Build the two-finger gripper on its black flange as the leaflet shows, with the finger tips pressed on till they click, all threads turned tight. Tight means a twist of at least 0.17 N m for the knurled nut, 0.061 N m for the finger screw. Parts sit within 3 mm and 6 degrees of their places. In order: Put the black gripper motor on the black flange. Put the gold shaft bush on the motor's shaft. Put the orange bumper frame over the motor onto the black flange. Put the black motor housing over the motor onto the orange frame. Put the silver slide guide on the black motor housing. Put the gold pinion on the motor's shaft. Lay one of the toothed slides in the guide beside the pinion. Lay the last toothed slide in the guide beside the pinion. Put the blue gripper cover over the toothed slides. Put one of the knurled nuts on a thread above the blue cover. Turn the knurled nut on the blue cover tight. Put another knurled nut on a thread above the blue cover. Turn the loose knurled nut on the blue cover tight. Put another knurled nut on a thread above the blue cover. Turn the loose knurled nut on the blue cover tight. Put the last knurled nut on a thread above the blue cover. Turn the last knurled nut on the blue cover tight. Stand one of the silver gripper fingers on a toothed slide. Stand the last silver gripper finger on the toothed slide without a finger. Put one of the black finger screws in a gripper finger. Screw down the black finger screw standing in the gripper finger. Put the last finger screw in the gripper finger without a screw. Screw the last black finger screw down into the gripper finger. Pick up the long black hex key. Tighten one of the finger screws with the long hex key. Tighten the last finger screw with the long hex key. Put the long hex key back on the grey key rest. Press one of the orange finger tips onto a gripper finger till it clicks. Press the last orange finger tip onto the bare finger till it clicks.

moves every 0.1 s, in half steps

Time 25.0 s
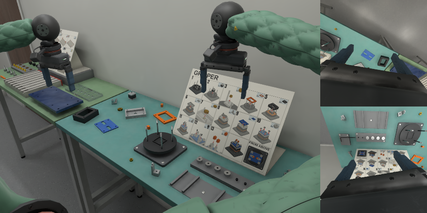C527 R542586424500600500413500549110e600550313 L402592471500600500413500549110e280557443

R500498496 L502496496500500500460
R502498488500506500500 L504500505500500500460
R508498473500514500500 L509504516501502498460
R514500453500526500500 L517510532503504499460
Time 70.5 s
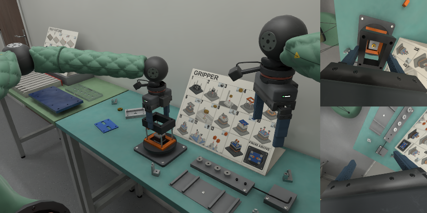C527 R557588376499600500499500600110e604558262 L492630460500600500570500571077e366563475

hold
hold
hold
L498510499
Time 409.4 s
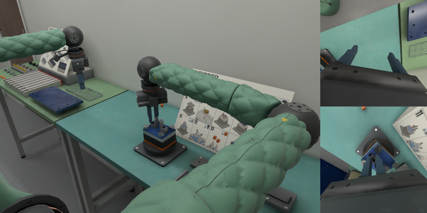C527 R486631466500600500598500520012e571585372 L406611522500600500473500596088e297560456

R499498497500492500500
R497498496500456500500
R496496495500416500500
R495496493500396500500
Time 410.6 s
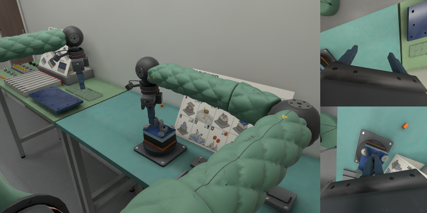C527 R485631465500600500521500598007e571583372 L406611522500600500473500596088e297560456

R502498501502572501500
R504498502500600500500
R504498502500606500500
R504498500500602500500
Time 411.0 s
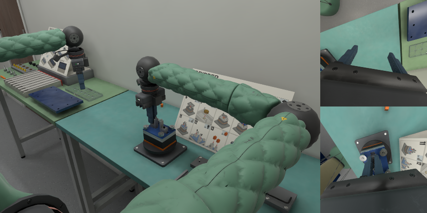C527 R486631466500600500580500560007e570584372 L406611522500600500473500596088e297560456

R504498500501592498500
R505498498501570498510
R504498497500538500505
R502498496502510501500
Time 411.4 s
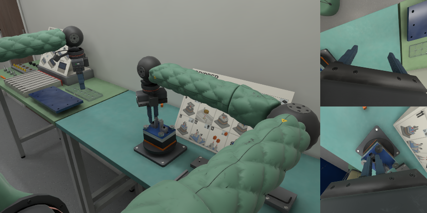C527 R486631466500600499598500522017e570585372 L406611522500600500473500596088e297560456

hold
hold
hold
R499498497500486500500
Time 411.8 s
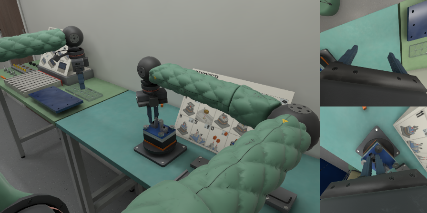C527 R486631466500600500597500523012e571585372 L406611522500600500473500596088e297560456

R497498496500446500500
R496496495500410500500
R497496494500396500500e493494508
R497496494500392500500
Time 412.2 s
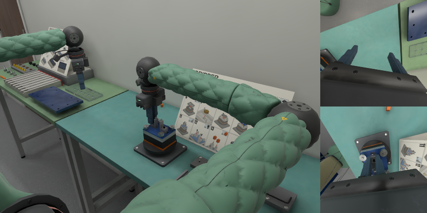C527 R486631466500600500563500577012e571584372 L406611522500600500473500596088e297560456

R497496494500402500500
R497496494500420500488
R498498495500450500500
R500498496500480500500
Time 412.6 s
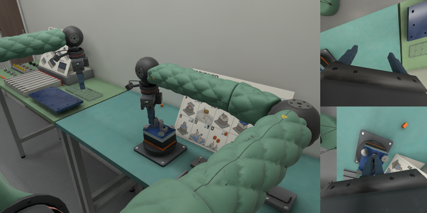C527 R485631465501600500519500598007e571583372 L406611522500600500473500596088e297560456

hold
R502498496500504500500
R503498499500538500500
R502498501500580500500
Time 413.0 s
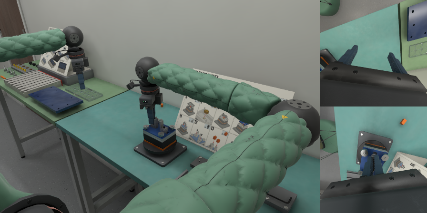C527 R485631465501600500537500593007e571583372 L406611522500600500473500596088e297560456

R504498502502602501500
R504498502502608501500
R504498500500600500500
R505498498500586500500
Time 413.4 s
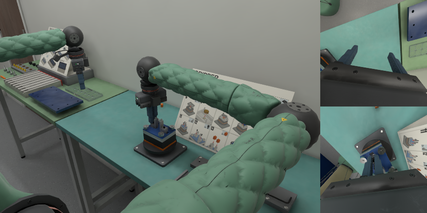C527 R486631466500600500591500541007e570585372 L406611522500600500473500596088e297560456

R504498497500562500510
R502498496500530500505
hold
R501496498
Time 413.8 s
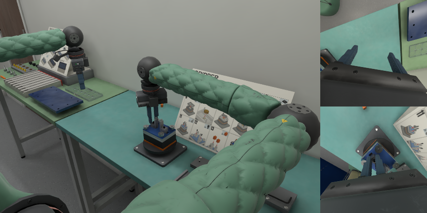C527 R486631466500600499598500521012e571586372 L406611522500600500473500596088e297560456

R499496497501478498500
R497496496500436500500
R496496495500406500500e493494508
R497496494502392501500
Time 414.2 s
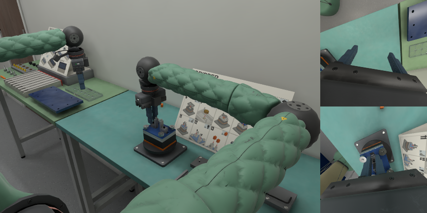C527 R486631466501600500581500558012e570584373 L406611522500600500473500596088e297560456

R498496492500394500500
R498498492500406500500
R497498494499424502488
R500498496499458502500
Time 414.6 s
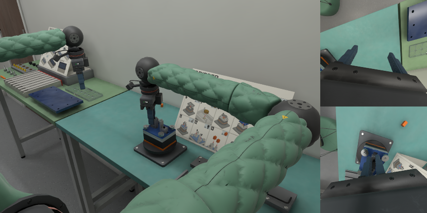C527 R485631465500600500521500598008e571583372 L406611522500600500473500596088e297560456

R502496496500486500500
hold
R501496498500508500500
R500496500500546500500
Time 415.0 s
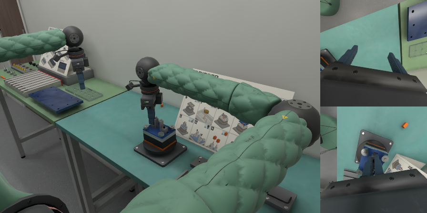C527 R485631465500600499524501597007e571583372 L406611522500600500473500596088e297560456

R502496501500586500500
R504498502501604498500
R504496500501606498500
R504496500501600498500
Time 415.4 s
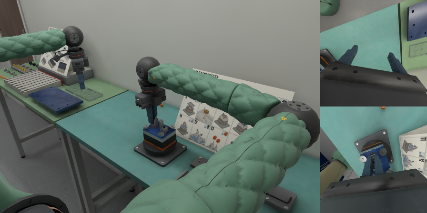C527 R486631466501600500585500553007e570584372 L406611522500600500473500596088e297560456

R504496500502586501510
R504496497502556501505
R502498496500524500500
hold
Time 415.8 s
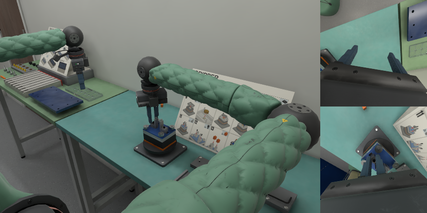C527 R486631466500600500598500521012e571585372 L406611522500600500473500596088e297560456

hold
R501496498
hold
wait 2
R498498495500456500500
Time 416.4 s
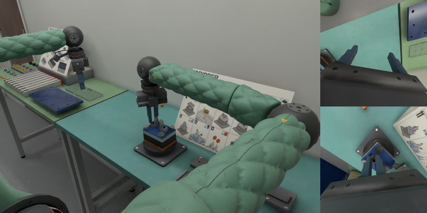C527 R486631466500600500598500522012e570585372 L406611522500600500473500596088e297560456

R497498494500410500500
R497496494500394500500
R497496494500390500500
R497496494500402500500
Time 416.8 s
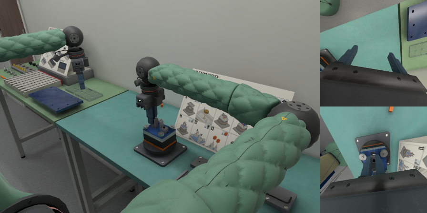C527 R485631466501600500558500581012e571584372 L406611522500600500473500596088e297560456

R497496494500416500488
R498496495499444502500
R500498496499476502500
hold
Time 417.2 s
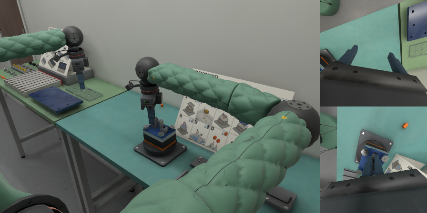C527 R485631465500600499519501598007e571583372 L406611522500600500473500596088e297560456

hold
R501498498502528501500
R502498501500572500500e494502506
R504498502500600500500
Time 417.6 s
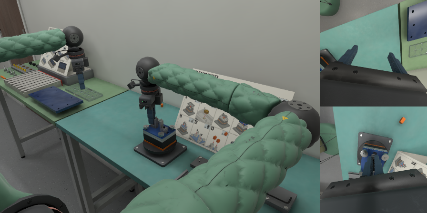C527 R485631465500600500534500594007e571583372 L406611522500600500473500596088e297561456

R504498502501608498500
R504498500501604498500
R505498498500588500500
R504498497500566500510
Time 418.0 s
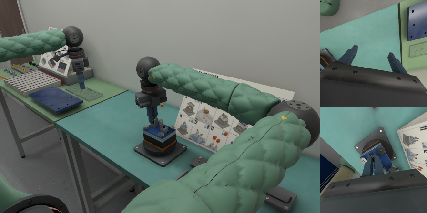C527 R486631466500600500593500537007e571584372 L406611522500600500473500596088e297561456

R504498497500536500505
hold
hold
R499496497502486501500
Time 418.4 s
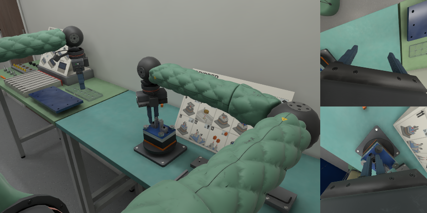C527 R486632466500600499598500522012e571584372 L406611522500600500473500596088e297561456

R497496496502446501500
R496496495500410500500
R495496493500394500500
R495496493500394500500
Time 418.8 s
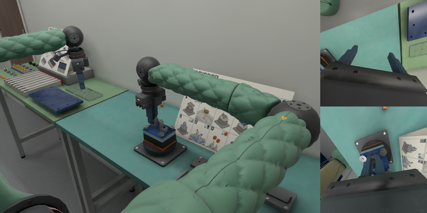C527 R485631466500600500570500571012e571583372 L406611522500600500473500596088e297561456

R498498492500404500500
R499498493500420500488
R500498496500452500500
R499496497500482500500
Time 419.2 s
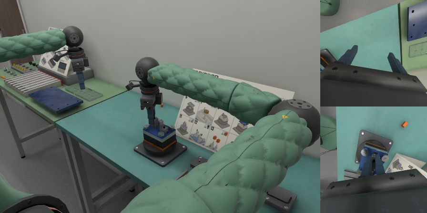C527 R485631465501600500520500598008e571583372 L406611522500600500473500596088e297561456

hold
R502496496500504500500
R503496499500538500500
R502496501502580501500
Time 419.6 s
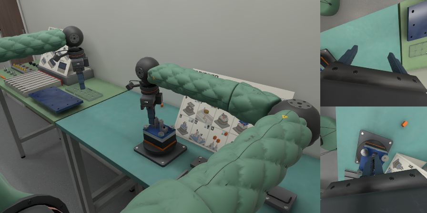C527 R485631465501600500530500595007e571583372 L406611522500600500473500596088e297561456

R502498501502600501500
R504498500500608500500
R504496500500602500500
R504496500500586500500
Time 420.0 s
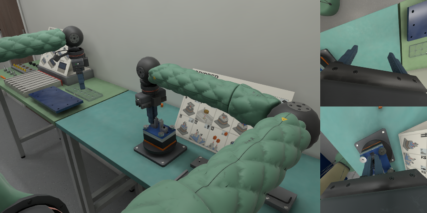C527 R486631466500600500588500548007e571585372 L406611522500600500473500596088e297561456

R503496499500560500510
R502496496500532500505
R502498496
hold
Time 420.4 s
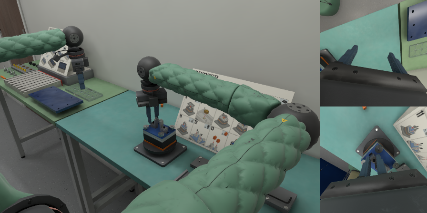C527 R486631466500600500598500521017e571585372 L406611522500600500473500596088e297561456

hold
hold
R499496497500478500500
R497496496500436500500
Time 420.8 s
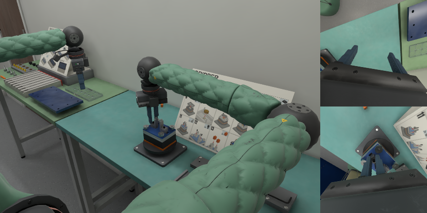C527 R486632466500600500597500524012e570585372 L406611522500600500473500596088e297561456

R496496495500406500500
R495496493500396500500
R495496493502396501500
R498496492502404501500
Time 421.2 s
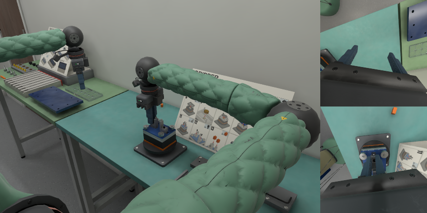C527 R485631466501600500560500580012e571584372 L406611522500600500473500596088e297561456

R499498493500426500488
R500498496500456500500
hold
hold
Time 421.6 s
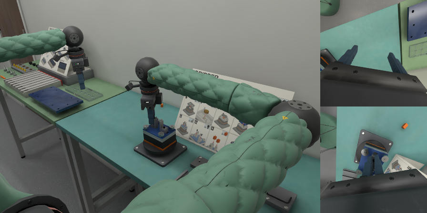C527 R485631465500600500518500598007e571583372 L406611522500600500473500596088e297561456

R501498498500508500500
R503498499500546500500e490504510
R502498501500586500500
R504498502500606500500
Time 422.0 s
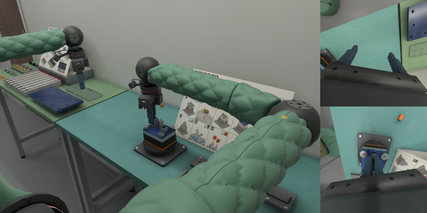C527 R485631466500600500550500587007e571583372 L406611522500600500473500596088e297560456

R504498500500608500500
R504498500502600501500
R504498500501582498510
R504498497500554500505
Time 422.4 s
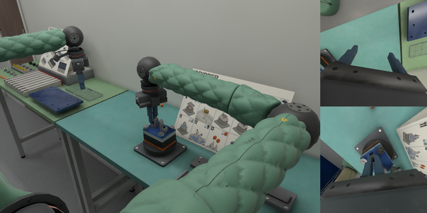C527 R486631466500600500595500532007e570585372 L406611522500600500473500596088e297560456

R502498496500524500500
hold
hold
hold
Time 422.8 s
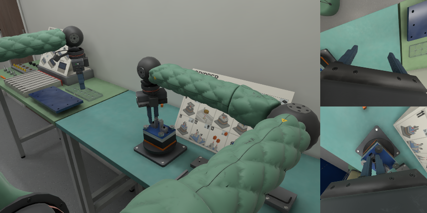C527 R486632466500600499598500522012e570585372 L406611522500600500473500596088e297560456

R497496496500456500500
R496496495500410500500
R496496495502394501500
R497496494502390501500
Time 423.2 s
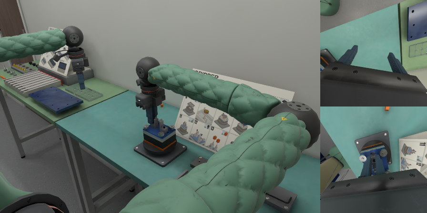C527 R485632466500600500573500568012e570584372 L406611522500600500473500596088e297560456

R498496492500402500500
R498496492500418500488
R498496495500448500500
R500498496500478500500
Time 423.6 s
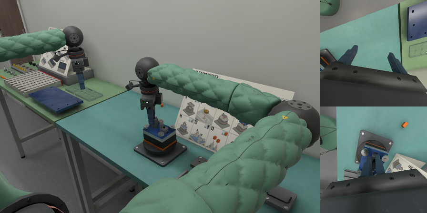C527 R485631465501600500520500598012e571583372 L406611522500600500473500596088e297560456

R501498498
hold
hold
hold
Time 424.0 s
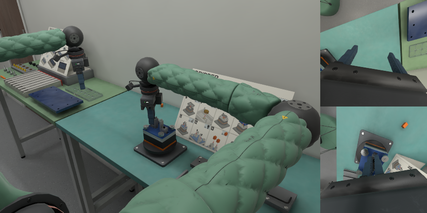C527 R485632465501600500520500598007e571583372 L406611522500600500473500596088e297560456

hold
hold
R501496498500528500500
R503496499500570500500e493502508
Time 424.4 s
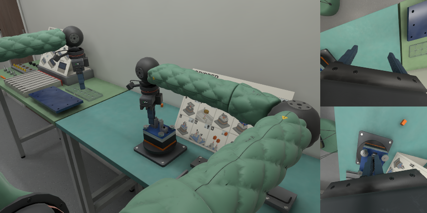C527 R485632465500600500535500593007e571583372 L406611522500600500473500596088e297560456

R504496502500600500500
R504496502500606500500
R504496500500602500500
R505498498500586500500
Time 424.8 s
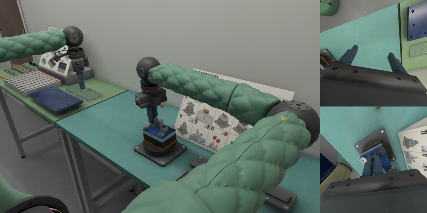C527 R486632466500600499590500543007e571584372 L406611522500600500473500596088e297561456

R504496497500564500510
R501496498501534498505
hold
hold
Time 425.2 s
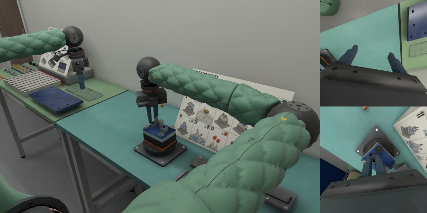C527 R486631466501600500597499523012e570584373 L406611522500600500473500596088e297561456

R500498496502486501500
R498498495501446503500
R498496495500408500500
R496496495500394500500
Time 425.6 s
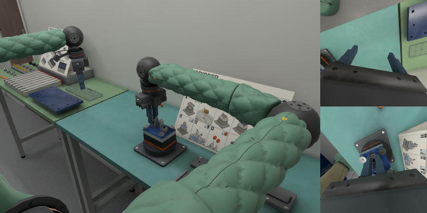C527 R486631466501600500577500564012e571584372 L406611522500600500473500596088e297561456

R495496493500392500500
R498498492500406500500
R499498493500426500488
R500498496500456500500
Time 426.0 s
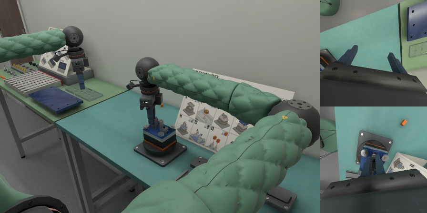C527 R485631465500600500523500597008e571583372 L406611522500600500473500596088e297561456

R499496497500484500500
hold
R501498498500502500500
R503498499500536500500
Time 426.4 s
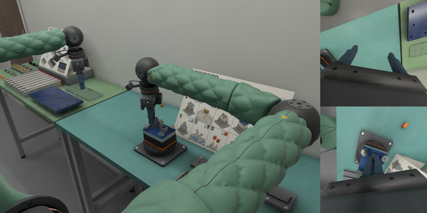C527 R485632465501600500520500598007e571583372 L406611522500600500473500596088e297561456

R503496499500580500500
R504496502500604500500
R504498502500610500500
R504496500500598500500
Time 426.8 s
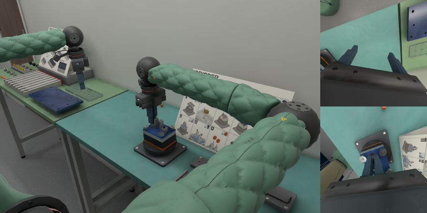C527 R486632466500600499578500562007e570584373 L406611522500600500473500596088e297561456

R505496498503582499500
R504496497501558498510
R502496496500528500505
hold
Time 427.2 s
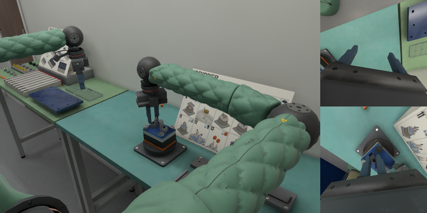C527 R486631466500600500597500523012e571585372 L406611522500600500473500596088e297561456

hold
R499498497500478500500
R497498496500436500500
R496496495500406500500
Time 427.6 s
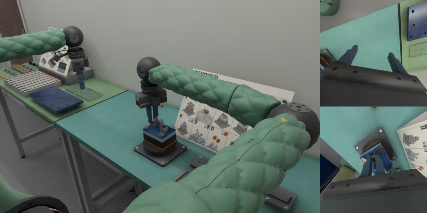C527 R486632466500600500585500552012e570585372 L406611522500600500473500596088e297561456

R495496493500394500500e493490508
R497496494500396500500e494494506
R499496493502408501500
R499500493499430502488
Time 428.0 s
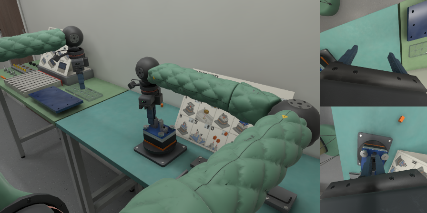C527 R485631465500600500531500595012e571583372 L406611522500600500473500596088e297560456

R500498496500460500500
hold
hold
R500498496500508500500
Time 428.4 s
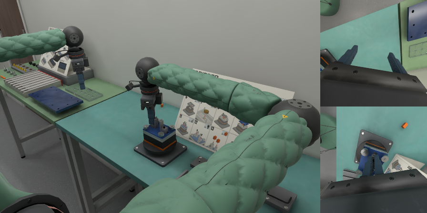C527 R485632465500600500520500598007e571583372 L406611522500600500473500596088e297560456

R501498498500546500500
R502498501500586500500
R504498502500606500500
R504498500500608500500
